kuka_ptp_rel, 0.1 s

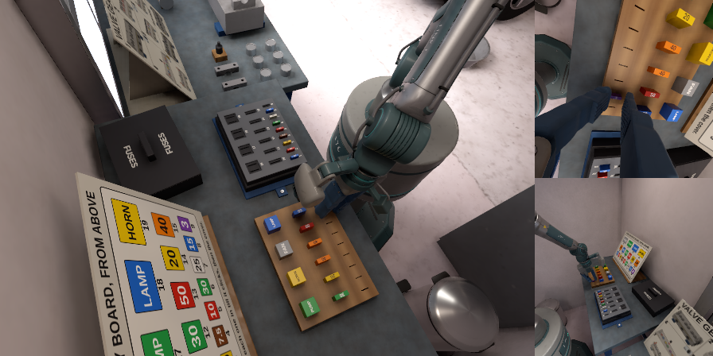R joints -42 6 129 -16 33 137, 374 261 908, 26 4 -97, 96 13 26, 21. Torso joints 64. Camera 602 475 1524, -19 -45 -88, -96 26 7

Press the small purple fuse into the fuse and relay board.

PTP_REL {A1 0.00, A2 0.31, A3 0.20, A4 -0.23, A5 -0.49, A6 0.28}
